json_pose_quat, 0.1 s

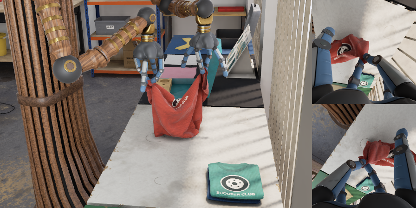R 444 -25 289, 0 0 -100, 98 18 0, 0, tips 0 -4 178, 124 0 174, 0 15 176, -124 0 174. L 641 160 299, 0 0 -100, 28 96 0, 0, tips 0 10 182, 116 0 177, 0 -8 183, -115 0 177. Base. Camera 1160 -1630 911, -36 85 -39, 92 38 -3
{"right": {"position": [0.444, -0.025, 0.289], "rotation": [0.000, 0.639, 0.769, -0.003], "gripper": 0.000, "thumb": [0.000, -0.004, 0.178], "index": [0.124, 0.000, 0.174], "middle": [0.000, 0.015, 0.176], "ring": [-0.124, 0.000, 0.174]}, "left": {"position": [0.641, 0.160, 0.299], "rotation": [0.000, -0.140, -0.990, 0.000], "gripper": 0.000, "thumb": [0.000, 0.010, 0.182], "index": [0.116, 0.000, 0.177], "middle": [0.000, -0.008, 0.183], "ring": [-0.115, 0.000, 0.177]}, "base": [0.000, 0.000, 0.000]}

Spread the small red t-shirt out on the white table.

{"right": {"position": [0.443, -0.025, 0.289], "thumb": [0.000, 0.027, 0.154], "index": [0.129, 0.000, 0.171], "middle": [0.000, -0.022, 0.147], "ring": [-0.129, 0.000, 0.171]}, "left": {"thumb": [0.000, -0.028, 0.153], "index": [0.115, 0.000, 0.178], "middle": [0.000, 0.047, 0.138]}}
